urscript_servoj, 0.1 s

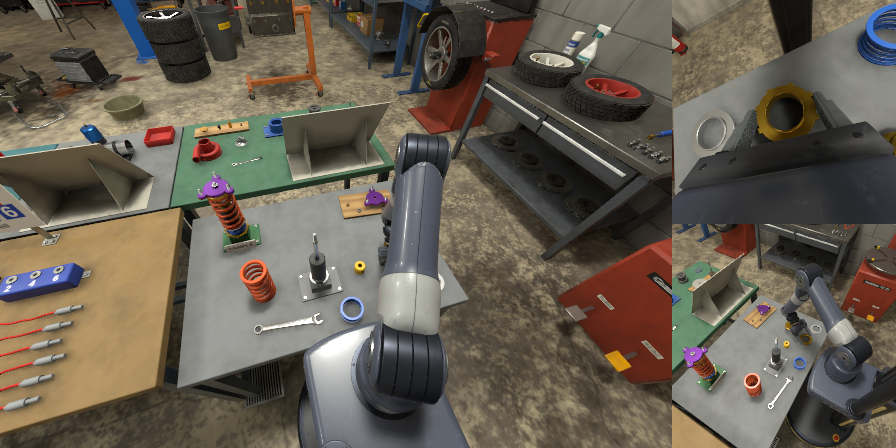R joints 25 70 84 -12 73 -7, 308 -166 27, -73 12 -67, 16 99 0, 81. Torso joints 522. Base. Head -16 52. Camera 14 132 802, 60 -17 -79, -27 -96 0
servoj([0.4382, 1.2185, 1.4631, -0.2130, 1.2823, -0.1305])
rq_move(67)
set_torso([0.522])
set_base([0.000, 0.000, 0.0000])
set_head([-0.2719, 0.9023])

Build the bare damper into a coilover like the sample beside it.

servoj([0.4268, 1.1240, 1.5022, -0.1979, 1.3389, -0.1347])
rq_move(88)
set_base([0.000, 0.000, -0.0007])
